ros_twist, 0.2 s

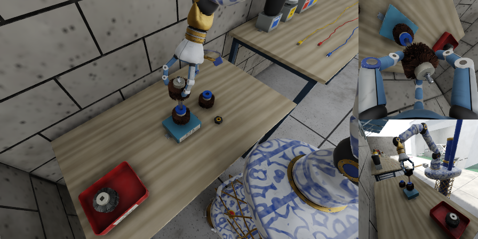R 493 228 262, -17 41 -89, -31 84 45, 74, tips 0 -42 145, 40 25 146, -39 25 147. Base. Camera 114 390 669, 52 -20 -83, -42 -90 -5

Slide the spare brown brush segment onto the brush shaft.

twist: {linear: {x: -0.002, y: 0.002, z: -0.119}, angular: {x: 0.00, y: 0.00, z: 0.00}}
gripper: {position: 0.059}
thumb: {thumb_x: 0.000, thumb_y: 0.000, thumb_z: 0.000}
index: {index_x: 0.000, index_y: 0.000, index_z: 0.000}
middle: {middle_x: 0.000, middle_y: 0.000, middle_z: 0.000}
cmd_vel: {linear: {x: 0.000, y: 0.000}, angular: {z: 0.00}}
